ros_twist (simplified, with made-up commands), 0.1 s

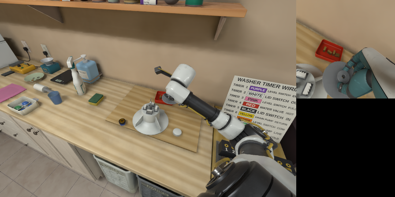R 438 -468 1096, 16 10 -98, 54 -84 1, 14, tips 15 26 124, 16 66 126, 7 44 65, -10 41 57, -22 41 52. Base. Head -35 40. Camera 61 -55 1537, 63 -44 -65, -57 -82 0

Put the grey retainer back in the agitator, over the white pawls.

twist: {linear: {x: 0.085, y: 0.162, z: 0.080}, angular: {x: -0.03, y: 0.01, z: 0.89}}
gripper: {position: 0.000}
thumb: {thumb_x: 0.000, thumb_y: 0.000, thumb_z: 0.000}
index: {index_x: 0.000, index_y: 0.000, index_z: 0.000}
middle: {middle_x: 0.000, middle_y: 0.000, middle_z: 0.000}
ring: {ring_x: 0.000, ring_y: 0.000, ring_z: 0.000}
little: {little_x: 0.000, little_y: 0.000, little_z: 0.000}
cmd_vel: {linear: {x: 0.000, y: 0.000}, angular: {z: 0.00}}
head: {pan: 0.00, tilt: 0.00}
